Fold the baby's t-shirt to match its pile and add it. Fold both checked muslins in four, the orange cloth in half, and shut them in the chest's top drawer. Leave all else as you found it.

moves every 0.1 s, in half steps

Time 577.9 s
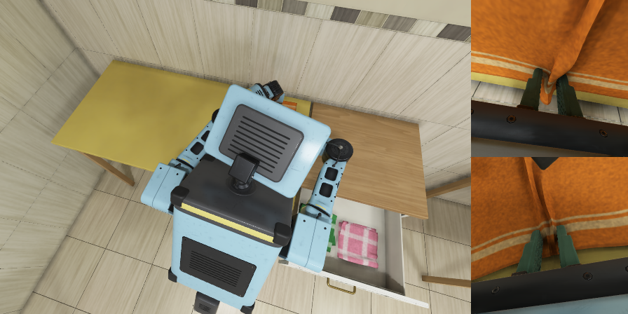C565 R538739408515582555596500473021e597683341 L551738454513588546404500528021e485687380

R501506498498500499492 L500508500498500499493
hold
hold
hold
R500506500497500501493 L500508500499500502493
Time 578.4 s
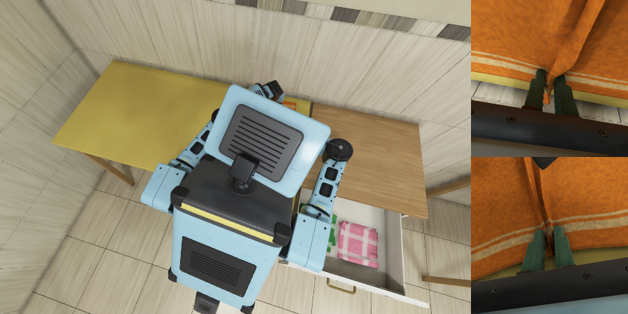C565 R538739407516582555596500473014e597683341 L551738454513588545404500528014e484687380

R500506500497500501493 L500508500499500502493
hold
hold
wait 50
R503506499500500500523 L500508500500500500523
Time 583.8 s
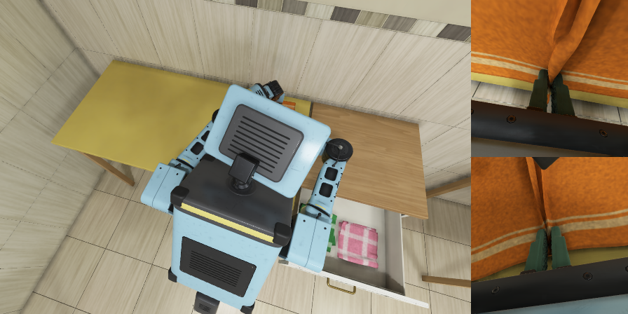C565 R538739408515583554596500473008e597683341 L551738454513588545404500528007e485687380

hold
R500506500
hold
hold
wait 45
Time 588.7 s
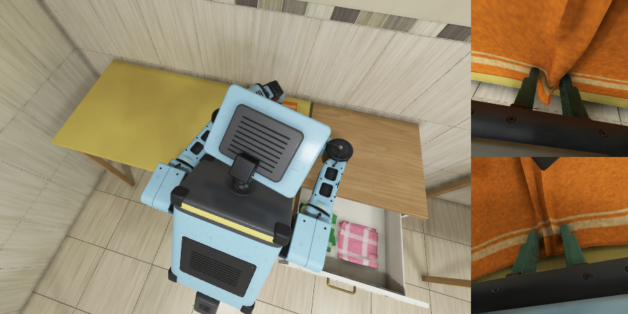C565 R539739407516582555596500473030e597683341 L551738454513588546404500528030e484687380

R500506500497500501524 L499508502498500499524
hold
hold
hold
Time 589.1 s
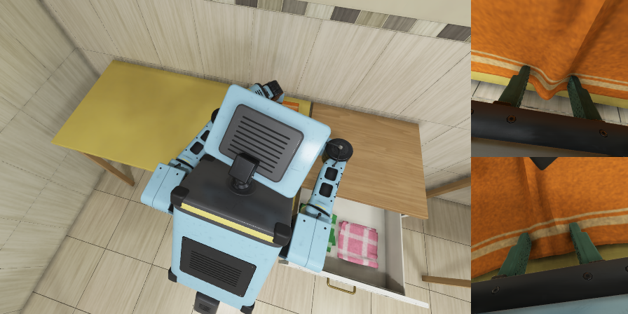C565 R539739407515583554596500473054e597683341 L551738454513588545404500528054e484687381

hold
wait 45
R500506500500500500524 L502508501499500502524
hold
hold
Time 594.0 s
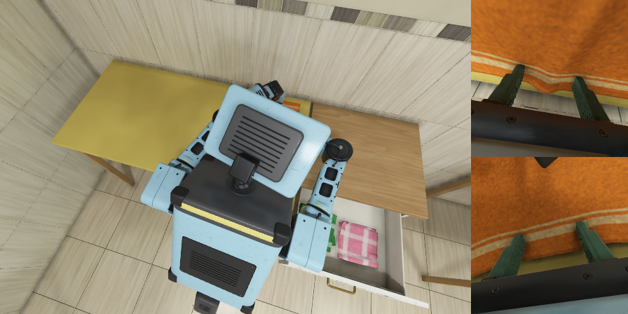C565 R538739407516582555596500473078e597683341 L551738454513588545404500528075e485687380

hold
R500502500 L500504500
R502496501 L500498500
R500492500497500501490 L500494500498500499490
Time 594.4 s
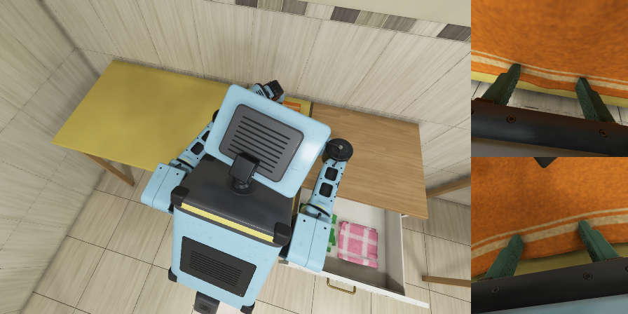C565 R539739408516583554596500473078e597683341 L551738454513588545404500528078e485687380

R500494500499500502490 L500496500500500500490
R500498500500500500479 L498498499500500500490
L500500500500500500484
hold
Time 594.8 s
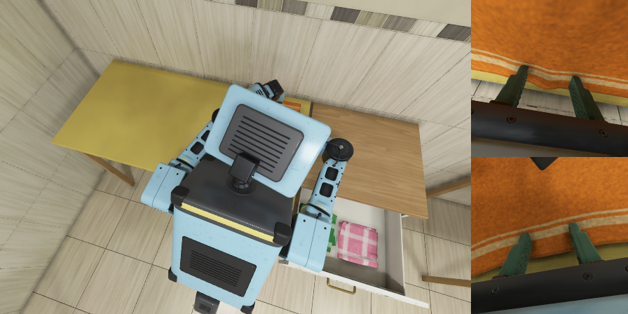C565 R539738407515583554596500472052e597682341 L551737454513588545404500528051e485686380

hold
R500504500 L500504500
R500510500 L498510499
R500512500 L500512500
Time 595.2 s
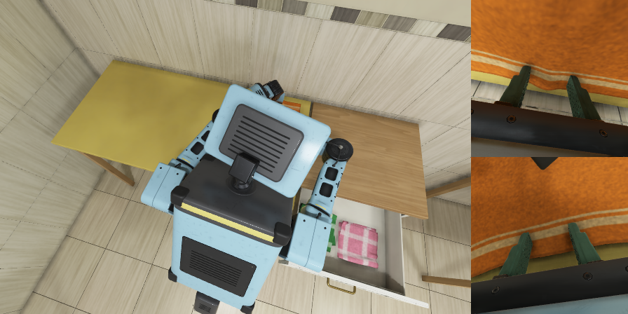C565 R539739407515583554596500473052e597683341 L551738454513588545404500528052e485687380

hold
hold
hold
R500506500500500500490 L500508500498500499490
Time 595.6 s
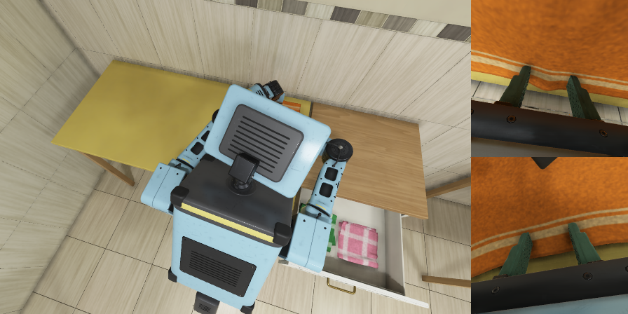C565 R539739407516583554596500472052e597683341 L551738454513588545404500528052e485687380

hold
hold
L500508500
R500506500497500501492 L500508500500500500492
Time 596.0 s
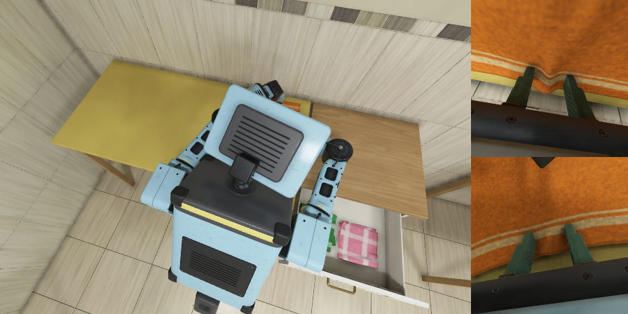C565 R538739407515582555596500473035e597683341 L551738454513588545404500528035e485687380

hold
hold
hold
R502506501500500500490 L500508500499500502490
hold
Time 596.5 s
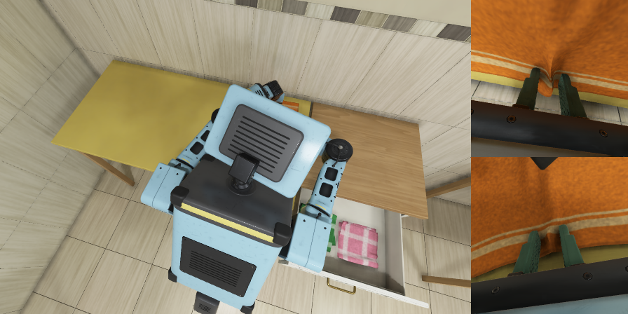C565 R538739408515583554596500473024e597683341 L551738454513588546404500528024e484687380

hold
hold
R503506499498500499490 L500508500498500499490
R503506499498500499490 L500508500498500499490
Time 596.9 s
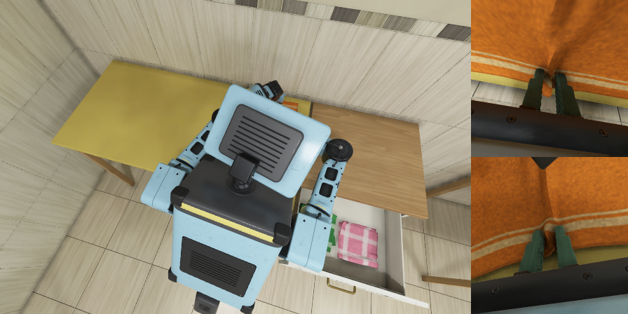C565 R539739407515582555596500473015e597683341 L551738454513588545404500528015e484687380

R500506500 L500508500
hold
R500506500497500501493 L500508500499500502493
R500506500499500502493 L500508500499500502493
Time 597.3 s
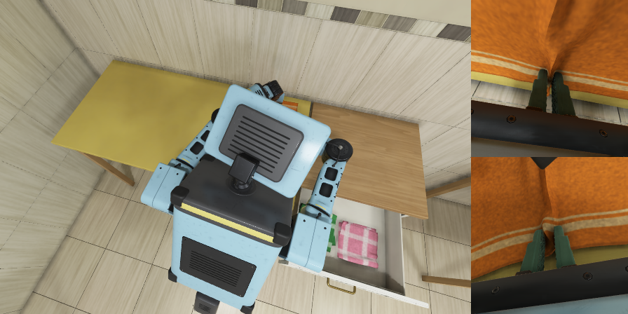C565 R538739407516583554596500473010e597683341 L551738454513588545404500528007e484687380

R500506500500500500495
hold
hold
R503506499497500501500
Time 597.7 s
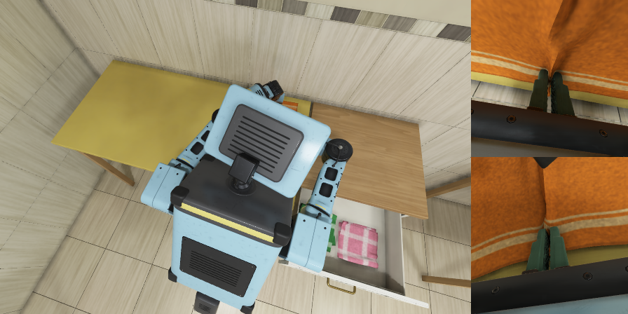C565 R538739407516582555596500473005e597683341 L551738454513588545404500528007e485687380

hold
R500506500497500501490
hold
hold
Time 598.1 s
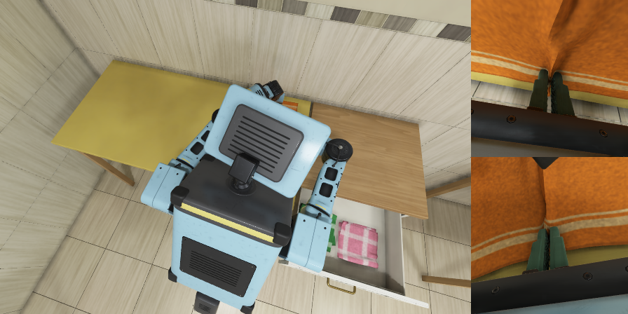C565 R538739408515583554596500473004e597683341 L551738454513588545404500528007e485687380

R501506498500500500500
hold
hold
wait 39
R500500500 L500502500
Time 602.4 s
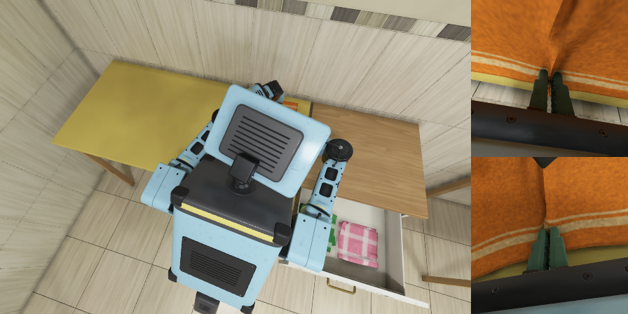C565 R538739407515582555596500473004e597683341 L551738454513588545404500528007e485687380

R500492500 L500494500
R501478498 L498480499500500500495
R500464496 L499466497
R497454493e500470496 L499454494e491464503
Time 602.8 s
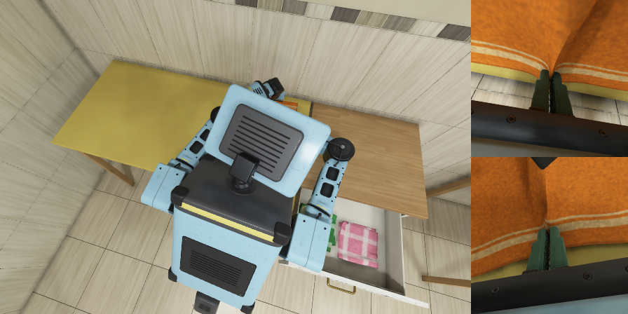C565 R538733407515583554596500473004e597681340 L551732454513588545404500528004e484684381

R497450493e500466496 L500450493e492464502
R498448492 L497448493
R498448492 L497448493
R498448492 L497446493
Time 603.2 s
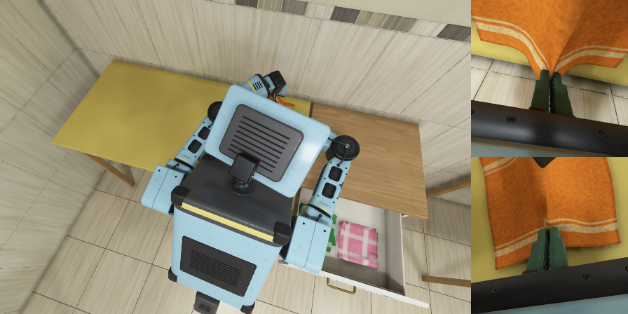C565 R538722405515583554596500473004e597674339 L550721452513588545404500528004e482677381

R499446490 L497446491500498500500
R500446488500498500500 L496448488
R500446486 L496446488500496500500
R500448486499496502500 L493448488500496500500
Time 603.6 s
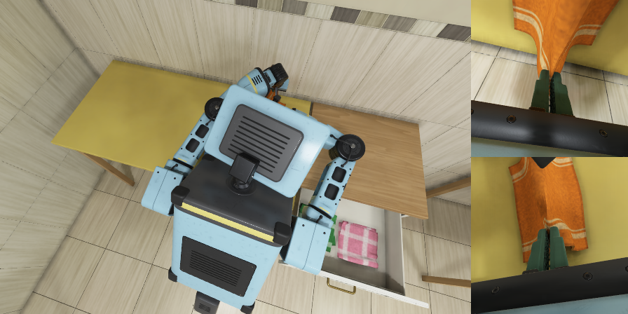C565 R538710402515583554597500474004e598668337 L550709449512588545403500525004e480671381

R503450485500494500500e510470485 L494448487500496500500
R503452485500494500500 L492452487500494500500
R502454482500494500500 L491454485500492500500
R505458482500492500500 L490458486500490500500e497466491
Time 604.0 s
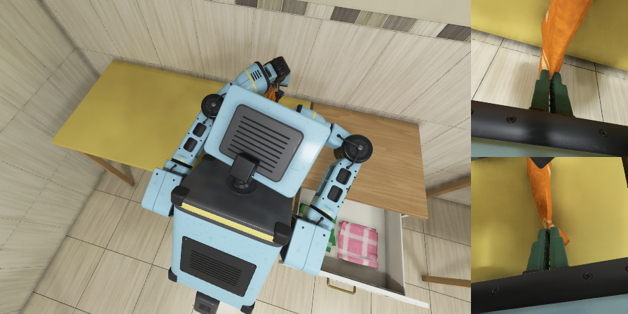C565 R539700399512583555598500479004e600662334 L548698446510588546402500521004e478665380

R509458479500488500500 L489460483500488500500e497466491
R514462475499482502500 L484460480500482500500e490474493
R516462475499476502500 L478460479500476500500e493476496
R521462475500470500500 L472462477499470502500e494474491
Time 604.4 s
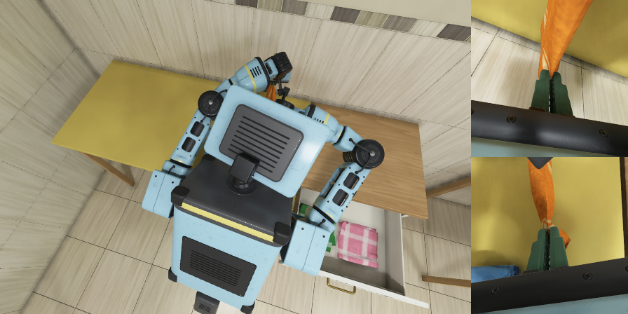C565 R542691393503583556600500494004e606660329 L544689442503588547400501506004e477658379

R524464475500466500500 L469464475499466502500e495472490
R526468474500464500500 L468468472499464502500
R528472475498464499500 L469472468499464502500
R526478479497466501500 L470476466502466501500
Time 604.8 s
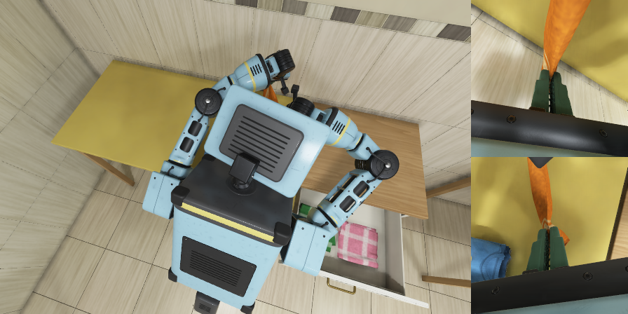C565 R548684388489583555598500520004e616661321 L537683435491588546402500480004e475652377

R523482479499468502500 L470482466502466501500
R520486480500468500500 L471486464499468502500
R520492480500468500500 L472490463499470502500
R519494481500470500500 L473490461500470500500
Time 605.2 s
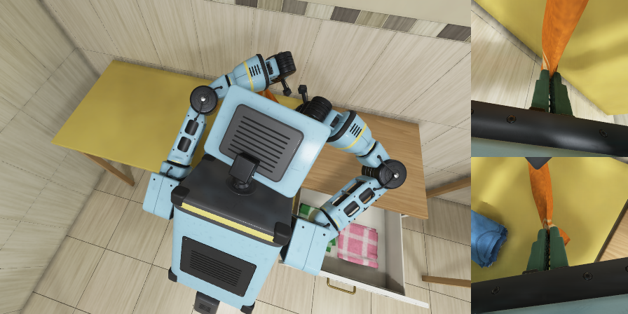C565 R552681383476583551590500543004e622665315 L531680427480588543409500458004e472648376

R518492483500472500500 L474492459500470500500e490480493
R515492484498470499500 L475494458499470502500
R515494484497470501500 L475492458499470502500
R514496485499472502500 L476494456499472502500
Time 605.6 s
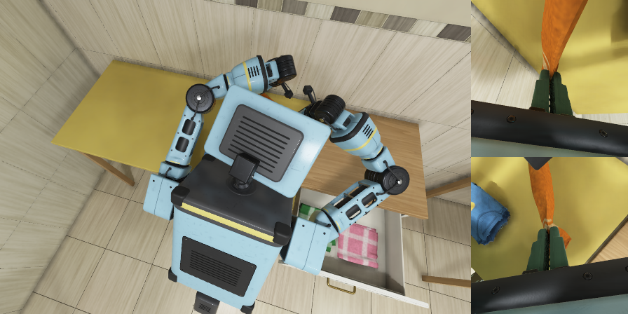C565 R556680380465583544579500561004e626669311 L525678417471588538421500439004e469645375

R514496485500472500500 L477494454500472500500
R513494484500470500500 L478494453500470500500
R511496486500470500500e507506490 L478494450499470502500e493486493
R510496488500470500500 L479496451499470502500e491484492
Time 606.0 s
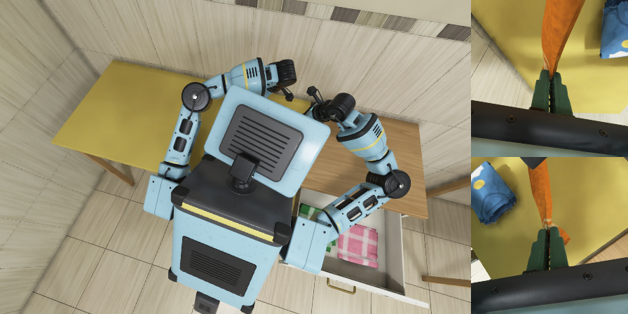C565 R559679377457583536564500577004e628671309 L521677407464588531436500423004e466642374

R509496487500470500500 L480496449500470500500e490480489
R509498487498472499500 L480498446498470499500e490476486
R506498487498472499500 L480496446499470502500e492474483
R503498488500470500500 L483496446499470502500e495476482
